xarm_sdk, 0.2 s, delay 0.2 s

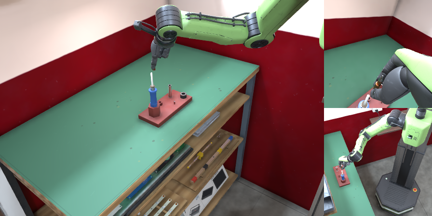R 421 -458 225, 28 -8 -96, -27 -96 0, 0, tips 15 36 124, 16 56 126, 7 44 66, -10 42 59. Base. Camera 469 439 680, -6 -81 -58, -99 11 -5
arm.set_servo_cartesian([420.9, -458.1, 224.8, 180.0, -16.9, -15.5])
arm.set_gripper_position(0)
arm.move_thumb(15.4, 35.9, 124.2)
arm.move_index(15.9, 56.1, 126.3)
arm.move_middle(6.6, 43.9, 66.5)
arm.move_ring(-10.2, 41.5, 59.1)
base.move(0.0, 0.0, 0.0)

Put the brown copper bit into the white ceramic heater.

arm.set_servo_cartesian([431.1, -452.4, 223.7, 182.1, -17.2, -17.6])
arm.set_gripper_position(4)
arm.move_thumb(15.6, 43.0, 122.0)
arm.move_index(17.1, 48.7, 123.8)
arm.move_middle(6.6, 43.9, 65.7)
arm.move_ring(-10.2, 42.5, 58.4)
base.move(0.1, 0.0, 0.0)
